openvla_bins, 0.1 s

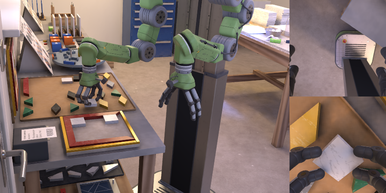R -247 27 1546, -5 92 40, -44 34 -83, 42, tips 19 -29 132, 18 29 131, -18 29 131, -18 -28 131. L 129 47 1277, -5 92 40, -76 -29 59, 126, tips 18 74 147, 18 -74 147, -18 -74 147, -18 74 147. Base. Camera 682, 5 -92 -40

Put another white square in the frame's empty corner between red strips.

129 126 118 128 128 128 55 128 128 128 128 128 128 128 128 128 128 128 128 128 128 128 128 128 128 255 128 128 128 128 128 128 128 128 128 128 128 128 128 128 128
